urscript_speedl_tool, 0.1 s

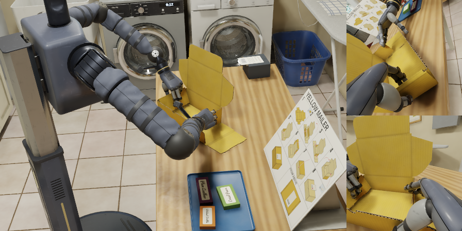R 32 1019 1516, -25 69 68, 81 -23 54, 96, tips 15 -11 124, 21 103 125, 5 106 125, -13 108 121, -28 103 103. L -73 1041 1712, 5 100 0, -61 3 79, 26, tips 16 -30 125, 23 -72 125, 6 -70 124, -10 -42 54, -21 -40 54. Base. Camera 1084, -4 55 84, 100 7 0

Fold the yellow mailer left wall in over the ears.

speedl(in_tool([0.000, 0.000, 0.000, 0.00, 0.00, 0.00]), a=5) # right
rq_move(0) # right
set_thumb([0.000, 0.000, 0.000]) # right
set_index([0.000, 0.000, 0.000]) # right
set_middle([-0.010, -0.011, 0.000]) # right
set_ring([0.000, 0.000, 0.000]) # right
set_little([0.000, 0.000, 0.000]) # right
speedl(in_tool([0.000, 0.003, -0.010, -0.02, -0.01, -0.03]), a=5) # left
rq_move(228) # left
set_thumb([0.000, 0.000, 0.000]) # left
set_index([0.000, 0.000, 0.000]) # left
set_middle([0.000, 0.000, 0.000]) # left
set_ring([0.000, 0.000, 0.000]) # left
set_little([0.000, 0.000, 0.000]) # left
set_base([0.000, 0.000, 0.00])
